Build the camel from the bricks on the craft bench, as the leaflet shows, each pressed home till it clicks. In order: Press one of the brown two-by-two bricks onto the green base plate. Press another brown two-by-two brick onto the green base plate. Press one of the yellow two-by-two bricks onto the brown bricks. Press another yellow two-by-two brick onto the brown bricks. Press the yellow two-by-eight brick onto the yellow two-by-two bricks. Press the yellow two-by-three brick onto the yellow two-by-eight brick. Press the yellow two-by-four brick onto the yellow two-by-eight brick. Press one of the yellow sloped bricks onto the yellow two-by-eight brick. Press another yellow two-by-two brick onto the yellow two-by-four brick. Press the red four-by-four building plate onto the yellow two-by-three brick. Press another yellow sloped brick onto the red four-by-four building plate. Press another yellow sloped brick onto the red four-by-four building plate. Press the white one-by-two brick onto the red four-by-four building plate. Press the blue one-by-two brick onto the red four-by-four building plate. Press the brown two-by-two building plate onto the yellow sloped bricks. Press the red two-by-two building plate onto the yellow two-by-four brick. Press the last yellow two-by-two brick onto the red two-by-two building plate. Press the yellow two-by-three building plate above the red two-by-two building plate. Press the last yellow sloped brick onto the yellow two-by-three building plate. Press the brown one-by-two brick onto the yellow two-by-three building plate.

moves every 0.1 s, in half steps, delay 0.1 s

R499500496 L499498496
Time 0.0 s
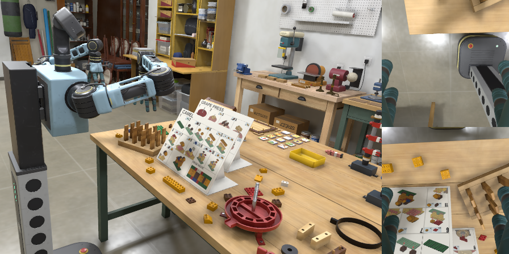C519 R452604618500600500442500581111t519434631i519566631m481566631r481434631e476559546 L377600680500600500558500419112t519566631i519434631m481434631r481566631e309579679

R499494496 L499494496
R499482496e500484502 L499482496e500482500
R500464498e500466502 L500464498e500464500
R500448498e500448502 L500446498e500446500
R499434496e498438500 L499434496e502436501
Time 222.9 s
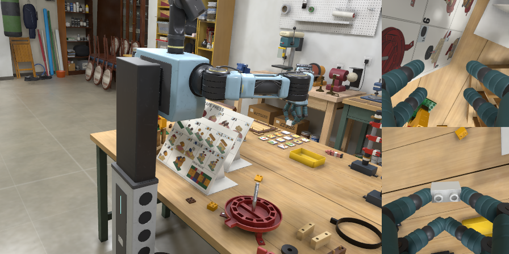C519 R623601593500600500459500591024t518480630i519521631m481504625r481494625e593550522 L512625684500600501447500415045t518530631i519469631m481470631r481530631e436559675

hold
hold
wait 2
R499500494t501528487i499457472
Ri499457472 L498500499
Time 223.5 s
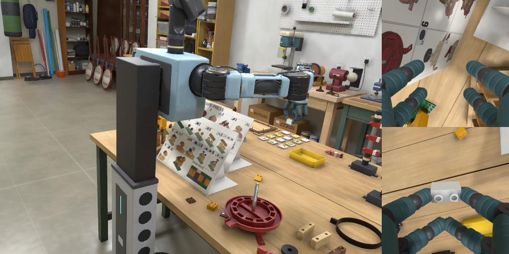C519 R623601593500600500460500592024t518480630i519521631m481504625r481494625e593549522 L512626683500600500447500415045t518530631i519469631m481470631r481530631e436559675

Ri499457472
Ri499457472
Ri499457472
Ri499457472
Ri499457472
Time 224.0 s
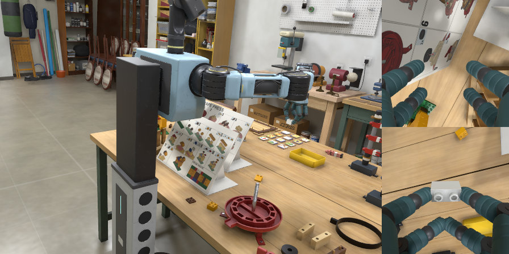C519 R623601592500600500460500591024t519480630i519521631m481504625r481494625e593550522 L512626683500600500447500415045t518530631i519469631m481470631r481530631e436559675

Ri499457472
Ri499457472 B500505507
Ri499457472 B499515520
Rt500527488i499457472 B497526535
Ri499457472 B496536547
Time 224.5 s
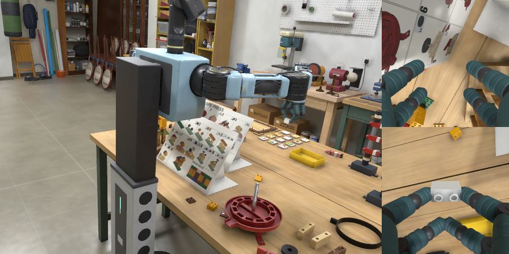C519 R621601600500600501456499590024t519480630i519521631m481504625r481494625e592550527 L506625686500600501450501413045t518530631i519469631m481470631r481530631e432559676

R486496510i499457472 B495543558
Ri499457472 B494549566
L498498499 B493553572
B493555574
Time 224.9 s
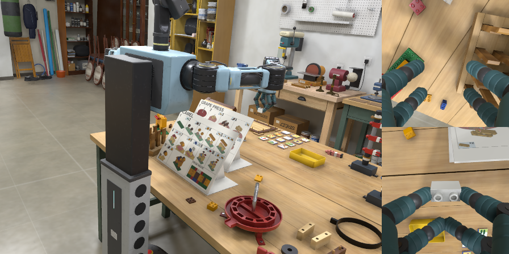C519 R595601640500600500441500581024t519480630i519521631m481504625r481494625e582550559 L466626705500600500467500406045t518530631i519469631m481470631r481530631e399559680

B493554573
B493551569
B494546563
B496539553
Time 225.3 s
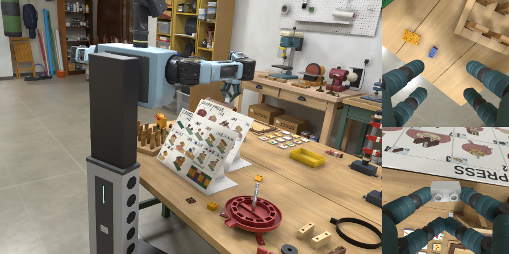C519 R556601680500600500425500566024t519480630i519521631m481504625r481494625e562550598 L417626716501600500487500401045t518530631i519469631m481470631r481530631e357559677

B497531541
B498521528
B499510514
R507500494 B502506507
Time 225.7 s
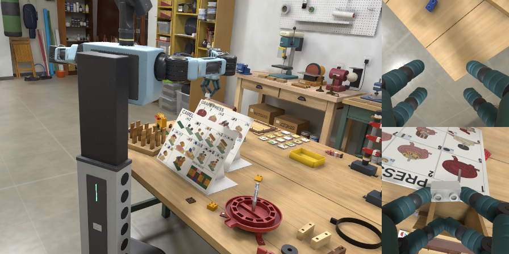C519 R533601697501600500418501557024t519480630i519521631m481504625r481494625e545550619 L391626717501600500499500400045t518530631i519469631m481470631r481530631e332559671

B508513510
B515527520
B520539529
B524548535
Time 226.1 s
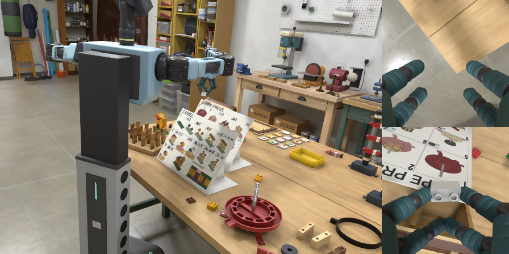C519 R527601706499600501416499554024t519480630i519521631m481504625r481494625e539550629 L383625720499600501503501400045t518530631i519469631m481470631r481530631e325559673

B527553539
B528554540
B526550538
B523544533
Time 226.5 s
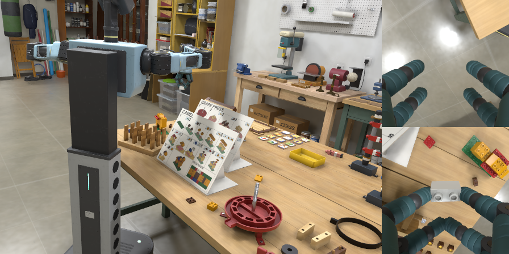C519 R492601738500600500410501544024t519480630i519521631m481504625r481494625e518550660 L348626735500600500514500401045t518530631i519469631m481470631r481530631e300559679

B518535527
B512524519
B506511509
hold
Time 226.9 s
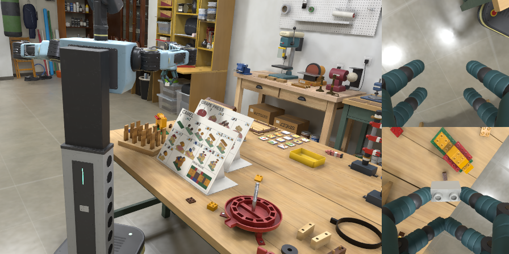C519 R471601754501600500407501537024t519480630i519521631m481504625r481494625e501550680 L328626741501600500522500402045t518530631i519469631m481470631r481530631e281559681

hold
Ri499457471
hold
hold
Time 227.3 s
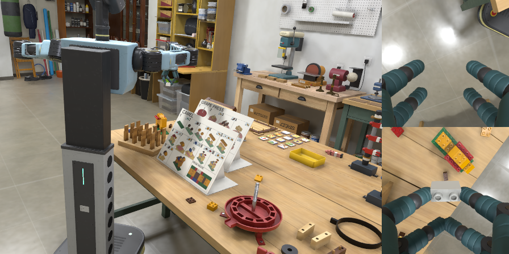C519 R474601752500600500407500537024t519480630i519521631m481504625r481494625e500550681 L330625740500600501521501402045t518530631i519469631m481470631r481530631e281559681

hold
hold
hold
hold
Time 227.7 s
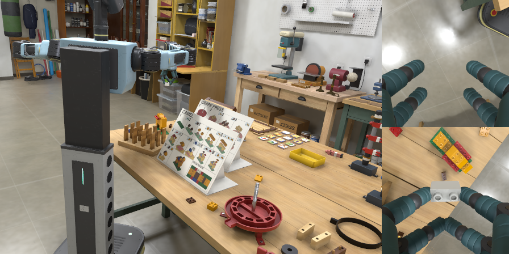C519 R472601753500600500407500537024t519480630i519521631m481504625r481494625e500550681 L329626740500600500522500402045t518530631i519469631m481470631r481530631e281559681

hold
hold
R500516498502506500500
R500538498502514500500
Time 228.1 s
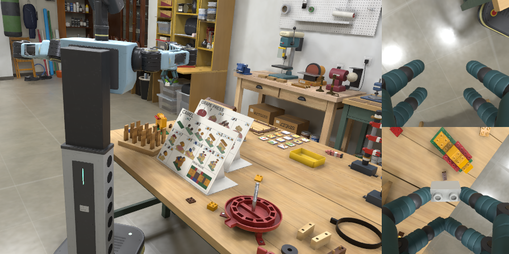C519 R472601753500600500407500537024t519480630i519521631m481504625r481494625e500550681 L329626740500600500521500402045t518530631i519469631m481470631r481530631e281559681

R499576496505534497500
R498610499509554496500
R493642498512576491500
R492656500514588490500e481560509
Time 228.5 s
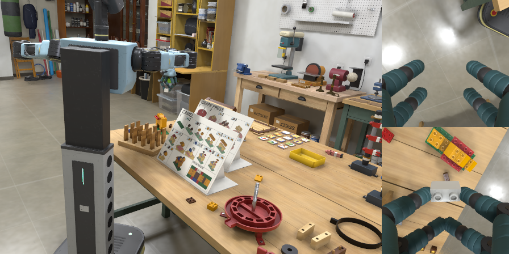C519 R472614753503600503417501555024t519480630i519521631m481504625r481494625e500554681 L329626740500600500521500402045t518530631i519469631m481470631r481530631e281559681

R491656498512588489500
R493644498510578489500
R495612497508556492500
R497576497505534495500
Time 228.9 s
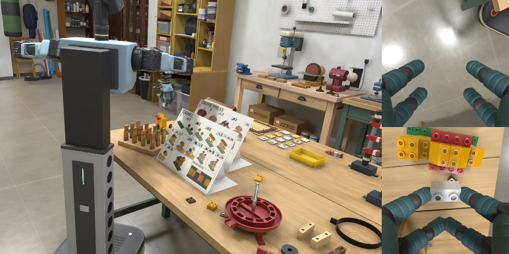C519 R471638754511599505450501587024t519480630i519521631m481504625r481494625e496564682 L329626740500600500522500402045t518530631i519469631m481470631r481530631e281559681

R500540498
R500518498502506500500
hold
hold
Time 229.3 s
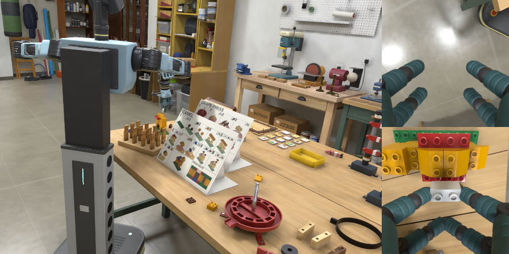C519 R470645754513599505459501591024t519480630i519521631m481504625r481494625e493568683 L329626740500600500521500402045t518530631i519469631m481470631r481530631e281559681

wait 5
R501496498
hold
hold
hold
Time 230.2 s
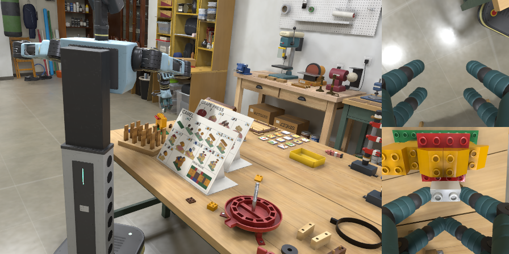C519 R470645754513599505459500591024t519480630i519521631m481504625r481494625e493568683 L329626740500600500521500402045t518530631i519469631m481470631r481530631e281559681

hold
R503502495502500501500
R506504492505500503500
R506510492
R505514495
R501518498
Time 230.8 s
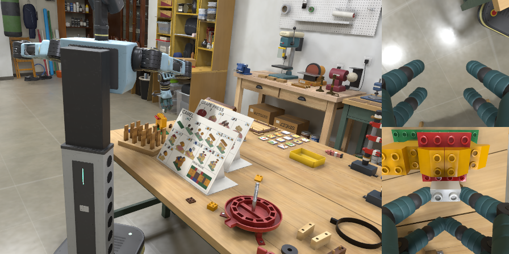C519 R471646753512599507459498591024t519480630i519521631m481504625r481494625e495569682 L329626740500600500521500402045t518530631i519469631m481470631r481530631e281559681

R501520498
R500520498
R499520496
R499516496
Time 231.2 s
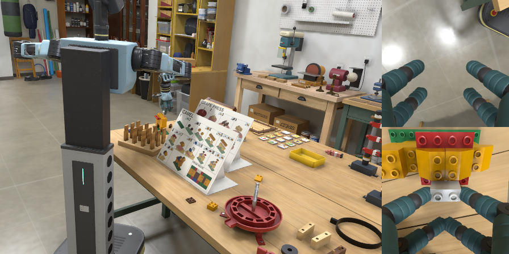C519 R471649753512599507459498591024t519480630i519521631m481504625r481494625e494570682 L329626740500600500522500402045t518530631i519469631m481470631r481530631e281559681

R499512496
R500508498
R501508498
R501508498502500500500t499527488i500457470
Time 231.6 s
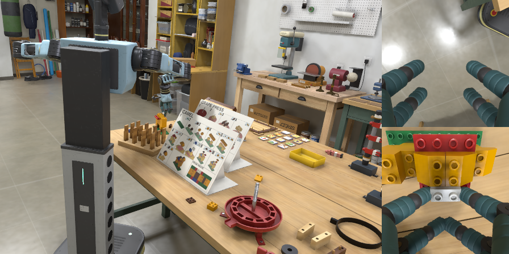C519 R471652753512599507460498591024t519480630i519521631m481504625r481494625e493571682 L329626740500600500521500402045t518530631i519469631m481470631r481530631e281559681

R501512498
R499516496
R501516498
hold
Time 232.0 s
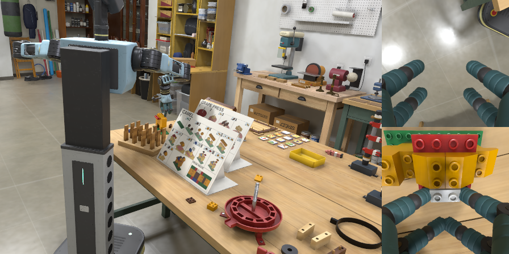C519 R471653753512599508460497591024t518480630i519520631m481504625r481494625e493572682 L329626740500600500521500402045t518530631i519469631m481470631r481530631e281559681

R501510498
hold
R501510498500500500500
hold
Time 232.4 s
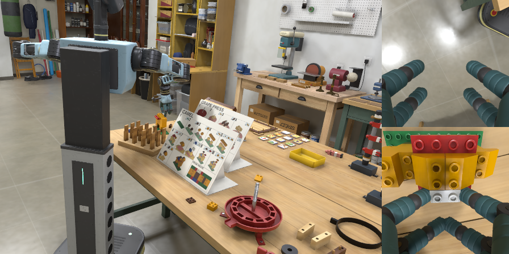C519 R471653753511599508460498592024t518480630i519520630m481504625r481494625e492572682 L329626740500600500521500402045t518530631i519469631m481470631r481530631e281559682

hold
R501506498t500514495i500475489m500488493r500513493 L508492498
R501500498t501500500i500500501m500501500r500501500 L518486496
R501498498t500498500i500502500m500502500r500498500 L543484492500498500500
R501496498t500496500i500504500m500504500r500496500 L571488489500496502500
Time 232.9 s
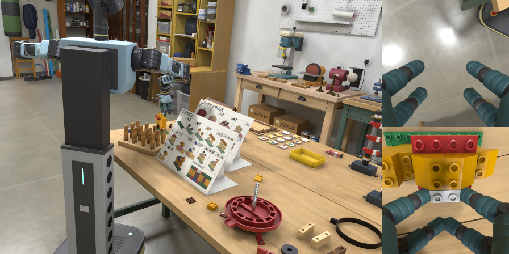C519 R471653753511599507460498592026t518479630i519521631m481505626r481493626e492572682 L330625740500600500522500402045t518530631i519469631m481470631r481530631e281559682

R501490498t500494500i500506499m500512502r500488502 L601500484500490502500
R501480496t500493501i500507500m500516504r500486504 L622512479499484504500
R504456491t500497500i500503500m500516504r500486504e518474498 L636524476499478504500
R508434482500502500500m500512503r500489503e532464488 L642534474497472505500
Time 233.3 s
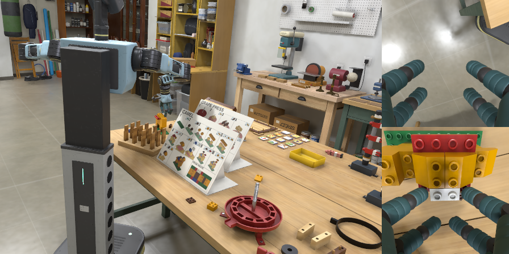C519 R471652753512599508460498591038t518473630i519527631m481515627r481484628e493572682 L343625738499600500526500403045t518530631i519469631m481470631r481530631e286562689

R520408456499512502500t500501500m500507502r500493502e557450472 L644544476498468507500
R530392427497524505500m500504501 L644550476498466507500
R542384400496536507500r500497501 L642554474498464507500e619548566
R548382384496544507500 L642556474498464507500e624546555
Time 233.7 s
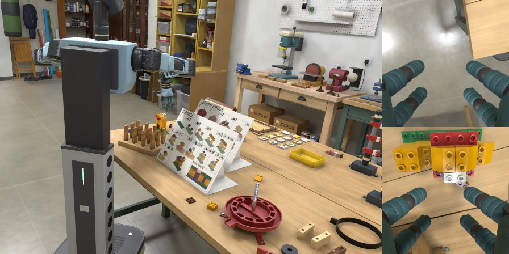C519 R473640748511599507464497593039t518472631i519528631m481526631r481474631e502565678 L366631735495600498541500409045t518530631i519469631m481470631r481530631e301570702

R550382375494552510500 L640560475497462505500e630544545
R552384372495556512500m500501500 L638562475497464505500
R552384372495558512500 L637562478497466505500
R552386372495556512500 L633562479497468505500
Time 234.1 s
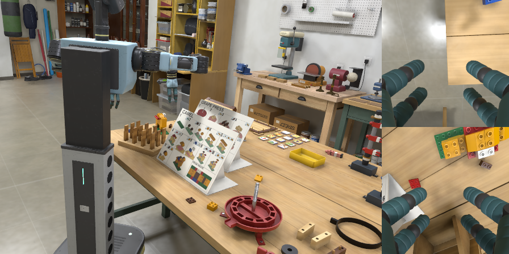C519 R481621729507600504490497599039t518472631i519528631m481527631r481473631e516557662 L389641731492599494559500419045t518530631i519469631m481470631r481530631e321578710

R554394366496552509500 L626562478497474503500
R554408364496546509500 L614562479498478500500
R549434371498534507500 L588560483500486500500
R541462387497522505500 L563556487
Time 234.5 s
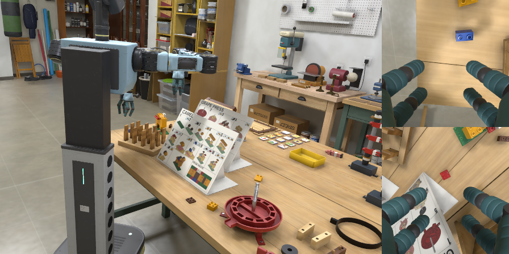C519 R490604709502600502519498598039t518472631i519528631m481527631r481472631e525552640 L410651728490599490571500430045t518530631i519469631m481470631r481530631e343584710

R528488419 L535548494
R515504451 L516540498
R507510476 L504526501
hold
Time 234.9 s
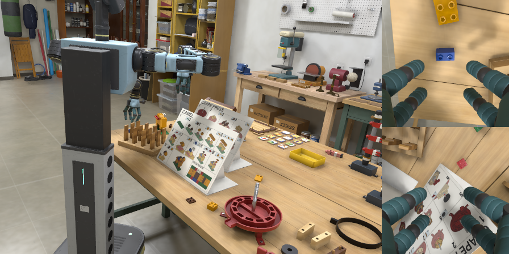C519 R496600694500600501528499596039t518472631i519528631m481527631r481473631e526551624 L418659726490599489573500432045t518530631i519469631m481470631r481530631e353587707

hold
hold
hold
hold
